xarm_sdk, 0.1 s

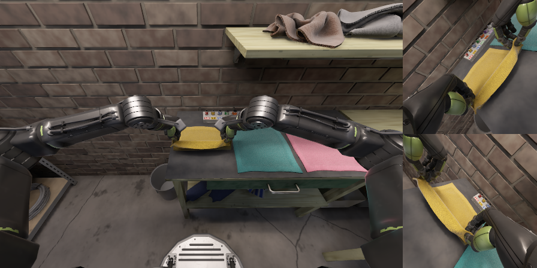R 463 -98 885, -2 1 -100, 94 34 -1, 2, tips 17 43 122, 20 60 126, 4 60 125, -13 54 122, -27 55 109. L 465 103 887, 0 1 -100, -94 35 0, 0, tips 16 -51 119, 20 -56 126, 3 -55 125, -12 -50 122, -28 -52 109. Base. Head 0 45. Camera 104 0 1278, 71 0 -71, 0 -100 0
right.set_servo_cartesian([463.2, -98.0, 885.4, -179.2, -0.6, 109.6])
right.set_gripper_position(20)
right.move_thumb(16.6, 42.7, 121.9)
right.move_index(20.1, 59.8, 125.6)
right.move_middle(4.2, 60.1, 125.2)
right.move_ring(-12.6, 53.6, 121.9)
right.move_little(-27.2, 54.9, 109.1)
left.set_servo_cartesian([465.0, 103.0, 886.8, 179.8, 0.3, -110.4])
left.set_gripper_position(0)
left.move_thumb(15.8, -51.0, 119.5)
left.move_index(20.2, -56.4, 125.7)
left.move_middle(2.9, -55.0, 125.0)
left.move_ring(-12.2, -49.8, 121.9)
left.move_little(-27.8, -51.6, 108.9)
base.move(0.0, 0.0, 0.0)
head.move(-0.1, 45.1)

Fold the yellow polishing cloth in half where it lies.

right.set_servo_cartesian([484.2, -98.1, 889.3, -179.3, -0.6, 109.5])
right.set_gripper_position(0)
right.move_thumb(18.7, 63.8, 111.8)
right.move_index(19.9, 42.3, 118.9)
right.move_middle(4.2, 51.6, 121.3)
right.move_ring(-12.5, 53.4, 121.7)
right.move_little(-27.5, 55.4, 109.1)
left.set_servo_cartesian([486.0, 102.9, 891.7, 179.9, 0.3, -110.4])
left.move_thumb(18.3, -65.9, 111.5)
left.move_index(19.6, -39.7, 118.4)
left.move_middle(4.1, -47.9, 121.6)
left.move_ring(-12.2, -49.7, 121.9)
left.move_little(-27.6, -52.0, 108.9)
base.move(0.1, -0.1, 0.0)
head.move(-0.2, 45.0)
